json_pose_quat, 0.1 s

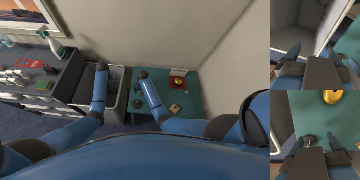R 490 -104 888, -1 0 -100, 0 -100 0, 84. L 554 144 928, 0 0 -100, 0 -100 0, 94. Base. Camera 95 -8 1668, 47 -5 -88, -12 -99 0
{"right": {"position": [0.490, -0.104, 0.888], "rotation": [0.000, 1.000, 0.001, -0.003], "gripper": 0.084}, "left": {"position": [0.554, 0.144, 0.928], "rotation": [0.000, -1.000, 0.000, 0.000], "gripper": 0.094}, "base": [0.000, 0.000, 0.000]}

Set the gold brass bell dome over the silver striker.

{"right": {"position": [0.534, -0.134, 0.880], "rotation": [0.002, 1.000, 0.001, -0.001], "gripper": 0.094}}
